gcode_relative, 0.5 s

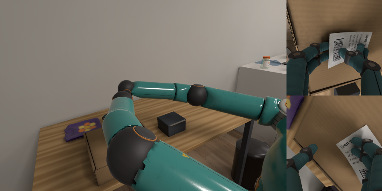R 752 -20 917, 40 11 -91, -87 -26 -41, 66, tips 0 -42 146, 12 41 147, -12 41 147. L 655 19 908, 25 -17 -95, 79 -53 30, 16, tips 0 17 145, 12 -16 146, -12 -16 147. Base. Camera 248 439 1362, 52 -76 -39, -84 -53 -9

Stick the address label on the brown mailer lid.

T1 G91 G1 X0.0 Y0.0 Z0.0 A0.0 B0.0 C0.0 S74.2
T1 M100 (middle) 0.0 -0.6 1.1
T2 G91 G1 X-7.8 Y4.9 Z-1.4 A0.9 B1.5 C0.0 S16.4
